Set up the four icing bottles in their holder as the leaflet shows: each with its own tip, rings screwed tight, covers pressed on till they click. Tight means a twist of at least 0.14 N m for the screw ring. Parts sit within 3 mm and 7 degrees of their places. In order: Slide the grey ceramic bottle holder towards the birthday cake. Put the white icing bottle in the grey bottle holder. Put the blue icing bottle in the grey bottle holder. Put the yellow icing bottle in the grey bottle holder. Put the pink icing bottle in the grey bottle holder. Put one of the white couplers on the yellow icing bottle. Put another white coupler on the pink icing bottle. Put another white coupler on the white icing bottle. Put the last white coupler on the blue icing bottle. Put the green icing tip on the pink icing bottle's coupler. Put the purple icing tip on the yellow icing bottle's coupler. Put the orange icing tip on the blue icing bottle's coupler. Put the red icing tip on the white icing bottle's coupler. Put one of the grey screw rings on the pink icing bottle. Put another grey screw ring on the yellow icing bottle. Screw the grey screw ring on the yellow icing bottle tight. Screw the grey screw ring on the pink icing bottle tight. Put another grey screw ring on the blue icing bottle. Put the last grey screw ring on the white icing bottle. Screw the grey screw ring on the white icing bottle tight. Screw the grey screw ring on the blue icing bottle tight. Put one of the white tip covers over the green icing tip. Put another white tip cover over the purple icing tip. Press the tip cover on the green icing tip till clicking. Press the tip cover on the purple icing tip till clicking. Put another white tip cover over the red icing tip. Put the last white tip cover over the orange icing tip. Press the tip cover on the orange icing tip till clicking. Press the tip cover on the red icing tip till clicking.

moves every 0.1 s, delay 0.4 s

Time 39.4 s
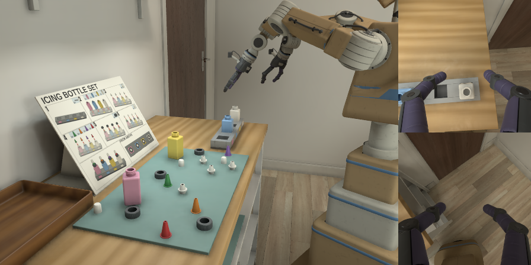C518 R589561656471584546584500554062t500461646i500539646e662492620 L532561603448584517531500595062t500540646i500462646e576490539

hold
B500502501
B500508505
B499517511
L499499496 B499526518
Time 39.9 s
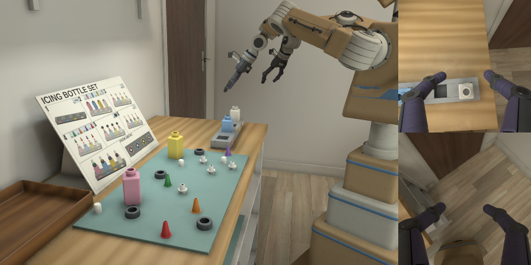C518 R590561656471584546584500553062t500461646i500539646e662492621 L533561603448584517531500595062t500540646i500462646e576490539

R499498496501500500500 B499535523
B498542528
B497549533
B497556537
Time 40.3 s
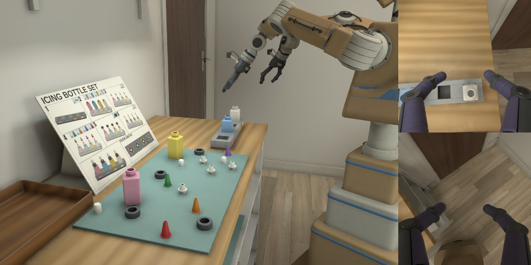C518 R581561649470584545583500556062t500461646i500539646e654492615 L526561594448584515528500596062t500540646i500462646e570490530

B496561540
B496565543
B495568546
B495568546
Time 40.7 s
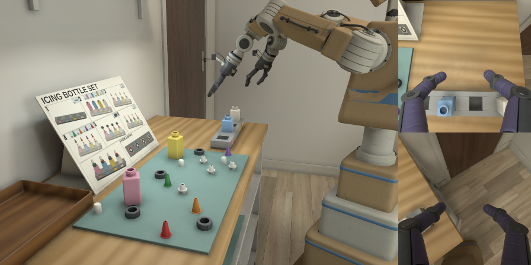C518 R559561627466584542578500563062t500461646i500539646e631492598 L508561568447584511520500598062t500540646i500462646e556490505

B496569546
B496568545
B495565543
B496561541
